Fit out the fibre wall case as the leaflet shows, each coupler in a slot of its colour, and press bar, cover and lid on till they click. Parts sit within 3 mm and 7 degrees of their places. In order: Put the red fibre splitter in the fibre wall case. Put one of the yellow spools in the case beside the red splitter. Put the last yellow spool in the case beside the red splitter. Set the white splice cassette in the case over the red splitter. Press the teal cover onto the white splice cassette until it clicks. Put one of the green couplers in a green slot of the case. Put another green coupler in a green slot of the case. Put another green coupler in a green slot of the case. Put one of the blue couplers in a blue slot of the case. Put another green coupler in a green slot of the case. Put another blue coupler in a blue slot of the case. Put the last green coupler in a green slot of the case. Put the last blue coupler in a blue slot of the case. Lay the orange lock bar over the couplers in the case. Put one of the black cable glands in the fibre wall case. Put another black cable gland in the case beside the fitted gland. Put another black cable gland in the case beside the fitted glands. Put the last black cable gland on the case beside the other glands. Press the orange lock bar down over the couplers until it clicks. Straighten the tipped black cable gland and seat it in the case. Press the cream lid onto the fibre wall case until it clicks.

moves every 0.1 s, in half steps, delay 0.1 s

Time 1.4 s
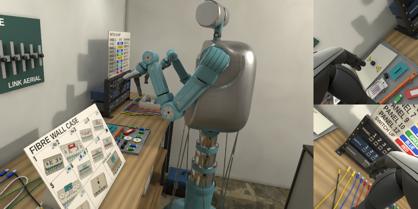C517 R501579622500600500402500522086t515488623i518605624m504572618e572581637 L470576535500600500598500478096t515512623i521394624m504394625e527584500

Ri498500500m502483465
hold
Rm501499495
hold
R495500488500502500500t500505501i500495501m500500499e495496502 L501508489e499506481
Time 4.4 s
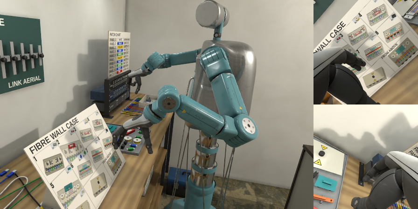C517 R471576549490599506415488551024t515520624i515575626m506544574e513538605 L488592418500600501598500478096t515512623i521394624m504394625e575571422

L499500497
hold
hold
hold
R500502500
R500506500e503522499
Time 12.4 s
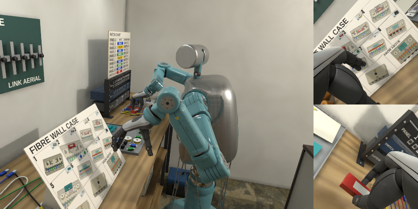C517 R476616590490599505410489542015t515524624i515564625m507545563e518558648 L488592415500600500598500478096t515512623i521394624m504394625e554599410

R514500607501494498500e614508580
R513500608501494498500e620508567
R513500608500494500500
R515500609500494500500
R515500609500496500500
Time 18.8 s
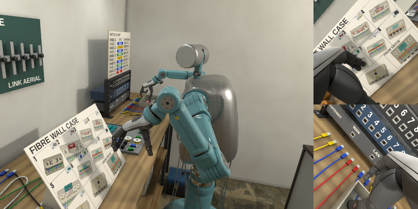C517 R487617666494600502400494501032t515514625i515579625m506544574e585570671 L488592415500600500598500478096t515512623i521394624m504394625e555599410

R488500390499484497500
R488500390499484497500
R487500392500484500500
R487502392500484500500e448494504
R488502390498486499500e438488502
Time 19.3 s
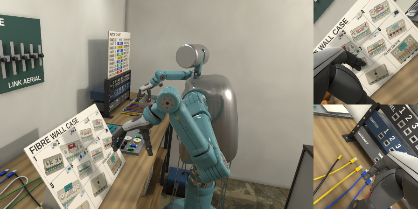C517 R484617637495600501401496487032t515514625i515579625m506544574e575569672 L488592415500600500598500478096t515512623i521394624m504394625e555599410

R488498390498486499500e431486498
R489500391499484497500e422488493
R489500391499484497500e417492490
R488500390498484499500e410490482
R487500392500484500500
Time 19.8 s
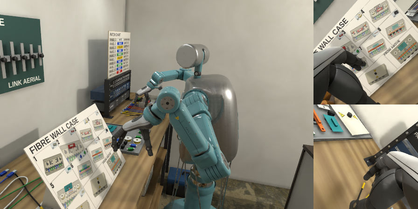C517 R481617611497600500403497475032t515514625i515579625m506544574e559567671 L488592415500600500598500478096t515512623i521394624m504394625e555599410

R488500390500484500500
R488502390498486499500
R487500392498486499500e404490450
R488500390500484500500
R489500391500484500500
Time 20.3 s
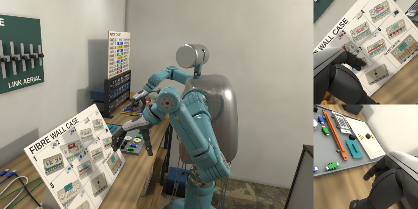C517 R478617580498600500408498461032t515514625i515579625m506544574e528564658 L488592415500600500598500478096t515512623i521394624m504394625e555599410

R488500390498484499500
R488500390501484498500e422492421
R488500390500486500500e428492413
R489498391500486500500e437496409
R488500392498484499500e446502409
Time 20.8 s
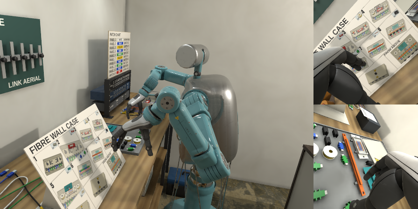C517 R475617553499600500413499450032t515514625i515579625m506544574e512563640 L488592415500600500598500478096t515512623i521394624m504394625e555599410

R488502392498484499500e454502411
R488506392500486500500
R490518407500486500500
R492538428500488500500
R494550456497490501500
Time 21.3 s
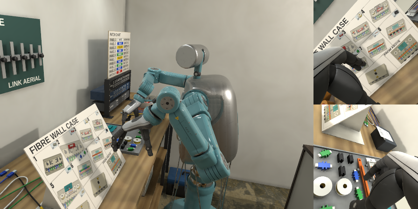C517 R472620527500600501421501439032t515514625i515579625m506544574e500564616 L488592415500600500598500478096t515512623i521394624m504394625e554599410

R497550480497492501500
R498538495
R500518500
hold
hold
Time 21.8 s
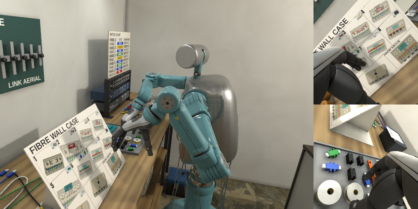C517 R472629523500600500424500435032t515514625i515579625m506544574e498571611 L488592415500600500598500478096t515512623i521394624m504394625e554599410

R500518500e500502500
R498534499
R498536499
R499528502
R500516500
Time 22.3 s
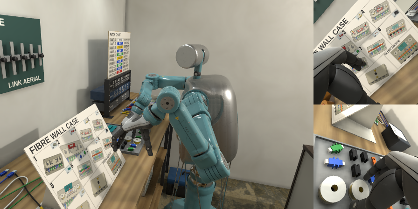C517 R472635523500600500424500435032t515514625i515579625m506544574e499575611 L488592415500600500598500478096t515512623i521394624m504394625e554599410

R500506500
hold
Rt500502500i500497500
Rt500505500i500495500
Ri500495500
Rt500504500i500495500
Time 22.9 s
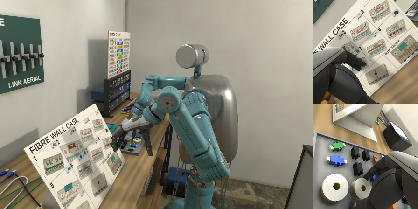C517 R472636523500600500424500435030t515516625i515577625m506544574e499575611 L488592415500600500598500478096t515512623i521394624m504394625e554599410

Rt500504500i500495500
Rt500505500i500495500
Ri500494500
Rt500506499i500493499m500500499
Rt501514497i502486497m500500497
Rt502520495i503480494
Rm500500497
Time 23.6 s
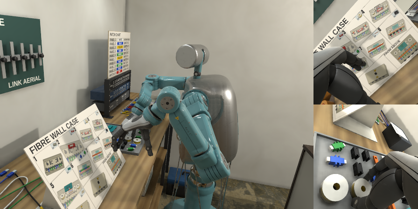C517 R471636523500600500424500435022t515520625i515571626m506544573e499575611 L488592415500600500598500478096t515512623i521394624m504394625e554599410

Rt501521495i502479494m500500497
Rm500500497
Rt502521495m500500497
hold
Rm500500497
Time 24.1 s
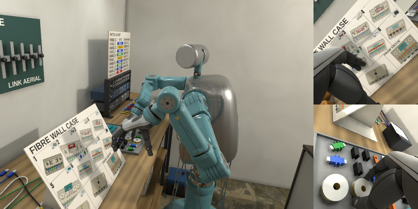C517 R472636523500600500424500435021t515521624i515571625m506544567e499575611 L488592415500600500598500478096t515512623i521394624m504394625e554599410

R500488500
R500466500m500500497
R500438504500504500500
R502420514500512500500
R506422537500520500500m500501499e508448529
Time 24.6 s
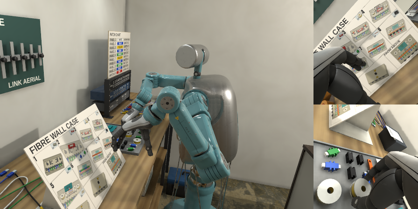C517 R472627523500600500422500437021t515521624i515571625m506544564e499571611 L488592415500600500598500478096t515512623i521394624m504394625e554599410

R509444570500522500500e517458554
R509470595500524500500e526474575
R512488608500524500500
R513498608501522498500
R513500608501522498500
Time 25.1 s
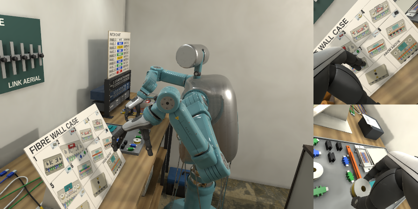C517 R474617545499600499411499454022t515521624i515571625m506545563e504563627 L488592415500600500598500478096t515512623i521394624m504394625e555599410

R513502608503524499500e552494581
R512502610503524499500
R512500608501522498500
R512500608501522498500
R513500608500524500500
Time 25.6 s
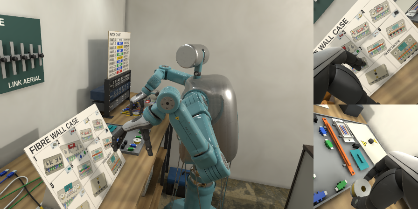C517 R477617573500600500404500473022t515521624i515571625m506545563e519563649 L488592415500600500598500478096t515512623i521394624m504394625e555599410

R512500610500524500500e585502562
R512500610503522499500e587498554
R513500608503522499500e591504550
R513500608500524500500e591508538
R513502608500524500500
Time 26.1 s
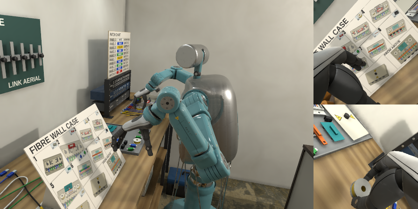C517 R481617605499600500400499496022t515521624i515571625m506545563e546565667 L488592415500600500598500478096t515512623i521394624m504394625e555599410

R512500608501522498500
R512500608501522498500
R511500609502524501500
R512500610502524501500
R513500608500524500500
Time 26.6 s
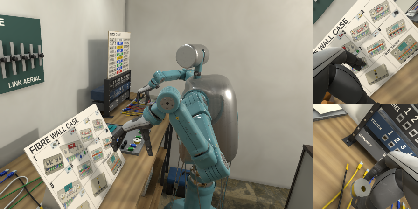C517 R484617630499600500401499515022t515521624i515571625m506545563e564567672 L488592415500600500598500478096t515512623i521394624m504394625e555599410

R513500608500522500500
R513500608501522498500
R511498609502524501500
R512500608502524501500
R513500608500524500500
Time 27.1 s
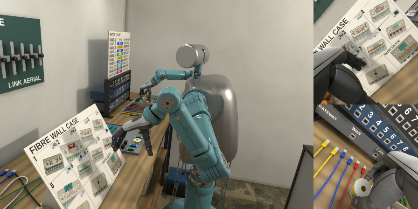C517 R487617659499600500406499535022t515521624i515571625m506545563e579569672 L488592415500600500598500478096t515512623i521394624m504394625e555599410

R513500608500524500500
R513500608502522501500
R513500608503522499500
R513500608501524498500
R512500608500524500500
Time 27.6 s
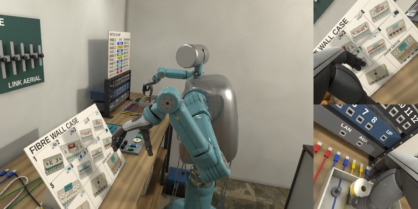C517 R491617690500600500417500556022t515521624i515571625m506545563e584570671 L488592415500600500598500478096t515512623i521394624m504394625e555599410

R511500609502524501500
R512500608502522501500t501521495
R512500606502522501500
R511508596502522501500
R509520582503520499500
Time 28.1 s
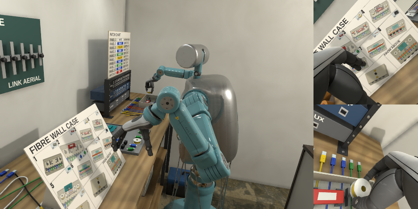C517 R493617716500600500429500570022t515521624i515571625m506545563e579570672 L488592415500600500598500478096t515512623i521394624m504394625e555599410

R505532559503514499500e471498503
R501540532502510501500e480498503
R501532512502506501500
R501518503
hold
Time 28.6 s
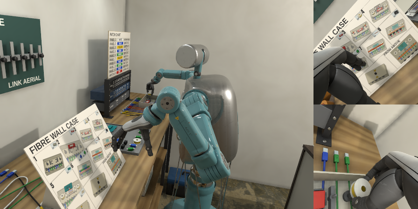C517 R494625727500600500436500577022t515521624i515571625m506545563e573570672 L488592415500600500598500478096t515512623i521394624m504394625e555599410

hold
hold
R498514499
R500528500
R500536500
R500536500
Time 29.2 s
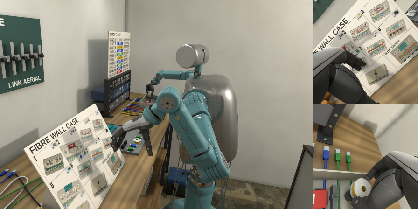C517 R494629727500600501436500577022t515521624i515571625m506545563e573571672 L488592415500600500598500478096t515512623i521394624m504394625e555599410

R500532500
R500526500
R500516500
R500506500
R500502500500502500500
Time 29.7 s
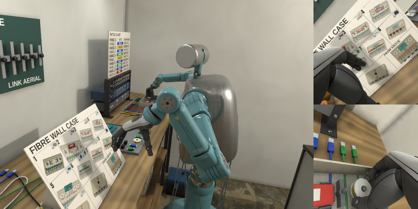C517 R494635727500600501436499577022t515521624i515570625m506545563e572572672 L488592415500600500598500478096t515512623i521394624m504394625e555599410

hold
R500502500500500500500
Rt501511498i502490498
Rt501500500i500499500
Rt500499500i500501500
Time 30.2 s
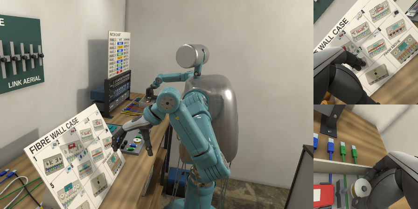C517 R494635727500600501437499577022t514521624i515571625m506545563e572572672 L488592415500600500598500478096t515512623i521394624m504394625e555599410

Rt500498500i499501500
Rt500498500i500502500
hold
Ri500502500
R500500500i500502500
R504500502
R511500510i500502500
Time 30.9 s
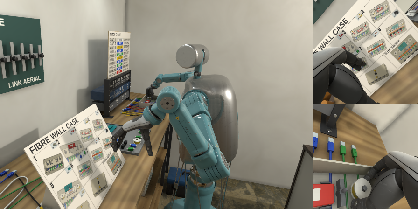C517 R495635727500600501437499577027t514517625i515574625m506545563e572572672 L488592415500600500598500478096t515512623i521394624m504394625e555599410

R512486511t500499500i500503500m500500501
R510462507i500502500m500499504
R504436500500496500500t500496500i499507500m500499506
R502416488500486500500t501497500i499508500m500500506
R498424456500474500500i500504500m500500506
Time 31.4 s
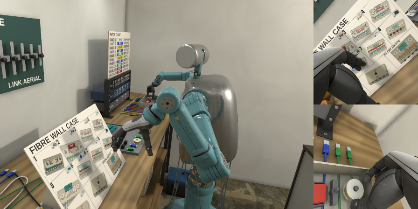C517 R496626727500600501434499575031t514515625i515578625m506544568e576570672 L488592415500600500598500478096t515512623i521394624m504394625e554599410

R494450420500468500500m500500505
R494476400500466500500i500499500
R492490390498464499500
R492498385498464499500m500500501
R492502385498464499500
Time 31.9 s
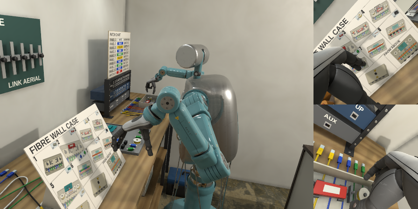C517 R495617705500600501415499553033t515514625i515580625m506544574e586570671 L488592415500600500598500478096t515512623i521394624m504394625e555599410

R494502386497464501500
R492502385497462501500
R492502385498462499500
R492502385498464499500e500504500
R492502385498464499500e493504501
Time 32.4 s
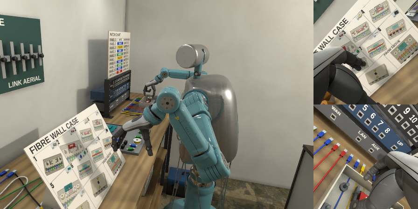C517 R493617678499600501403499526033t515514625i515580625m506544574e590570670 L488592415500600500598500478096t515512623i521394624m504394625e555599410

R492500385498464499500e487502504
R492498385498464499500
R494500386498464499500
R493502388498464499500
R493502388497464501500
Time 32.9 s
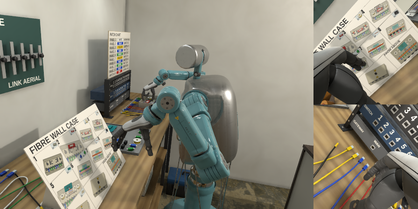C517 R492617645500600501400500491033t515514625i515580625m506544574e583570672 L488592415500600500598500478096t515512623i521394624m504394625e554599410

R493500388498464499500e447492506
R493500388498464499500e436486505
R493500388498464499500e428484501
R493502388500464500500e420488497
R493500388500464500500e413488490
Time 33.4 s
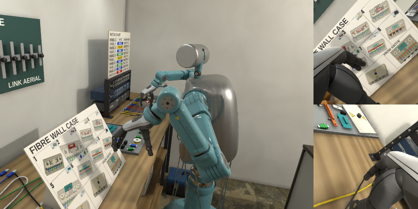C517 R490617619500600501407500462033t515514625i515580625m506544574e570568672 L488592415500600500598500478096t515512623i521394624m504394625e555599410

R494500386498464499500e408488486
R493500388497468501500
R493500388499476502500
R493500388500486500500
R493500388e393490446
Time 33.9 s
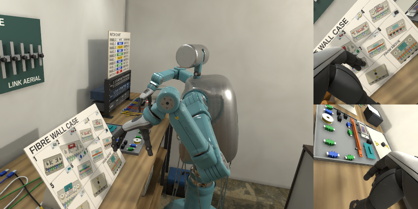C517 R488617589500600501422500437033t515514625i515580625m506544574e545565667 L488592415500600500598500478096t515512623i521394624m504394625e555599410

R493500388e395488434
R493498388e398492422
R493498388e406494412
R493500388e414498405
R493500388e424500399
